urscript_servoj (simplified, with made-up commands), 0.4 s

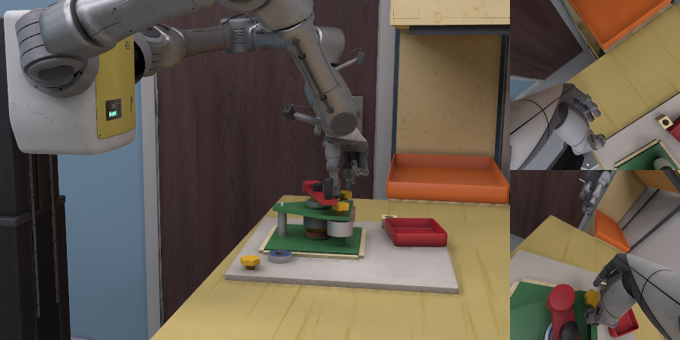R joints 107 37 -128 97 -20 6 130, 593 42 114, -1 1 -100, 39 92 1, 29, tips 13 19 134, 17 82 135, 6 47 80, -11 44 71. L joints 64 83 -59 125 99 -80 146, 544 290 189, 0 -71 -70, 0 -70 71, 34, tips 15 -26 134, 26 -76 136, 7 -75 135, -11 -43 72. Torso joints 744. Base. Camera 675 -1395 411, -18 97 -18, 98 18 0
right: servoj([1.8711, 0.6444, -2.2371, 1.6920, -0.3503, 0.1056, 2.2676])
right: rq_move(183)
right: set_thumb([0.013, 0.019, 0.134])
right: set_index([0.017, 0.082, 0.135])
right: set_middle([0.006, 0.047, 0.080])
right: set_ring([-0.011, 0.044, 0.071])
left: servoj([1.1172, 1.4515, -1.0359, 2.1765, 1.7332, -1.3973, 2.5398])
left: rq_move(172)
left: set_thumb([0.015, -0.026, 0.134])
left: set_index([0.026, -0.076, 0.136])
left: set_middle([0.007, -0.075, 0.135])
left: set_ring([-0.011, -0.043, 0.072])
set_torso([0.744])
set_base([0.000, 0.000, 0.0000])

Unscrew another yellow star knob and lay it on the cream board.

right: servoj([2.1278, 0.4147, -2.4261, 2.0228, 0.5220, -0.6143, 2.4840])
right: set_thumb([0.014, 0.019, 0.134])
right: set_index([0.016, 0.082, 0.135])
right: set_middle([0.006, 0.048, 0.079])
left: servoj([1.1186, 1.4460, -1.0379, 2.1757, 1.7290, -1.3992, 2.5450])
left: rq_move(171)
left: set_index([0.026, -0.075, 0.136])
left: set_middle([0.007, -0.076, 0.135])
left: set_ring([-0.012, -0.043, 0.071])
set_base([0.000, 0.000, -0.0005])
